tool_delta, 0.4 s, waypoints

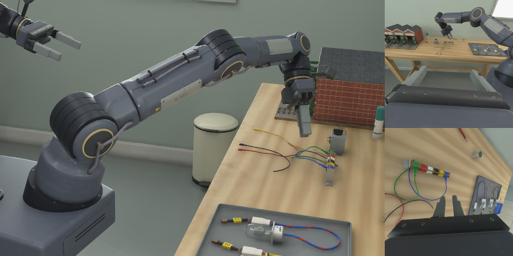R 300 528 1402, 12 83 -55, 7 -56 -82, 17. L -325 382 1578, 91 34 -23, -26 3 -97, 110. Camera 1504, 1 35 94, 100 -3 0

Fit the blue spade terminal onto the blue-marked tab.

R491516473515499510500 L500500500500500500500
